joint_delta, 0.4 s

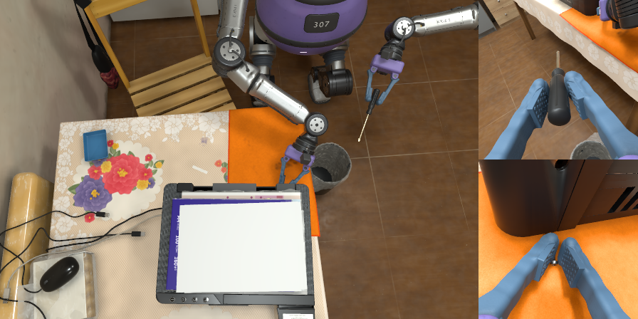R joints 83 15 -99 69 -155 81 100, 723 -183 20, 74 -47 -48, -53 -85 0, 2. L joints 90 49 -97 134 18 -61 -97, 503 99 126, 84 -39 -37, -42 -91 0, 15. Torso joints 58. Camera 1012 -321 1142, -32 0 -95, 7 100 -2

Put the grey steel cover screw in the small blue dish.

R517530543531631512438504 L501500501500502500499485 T499
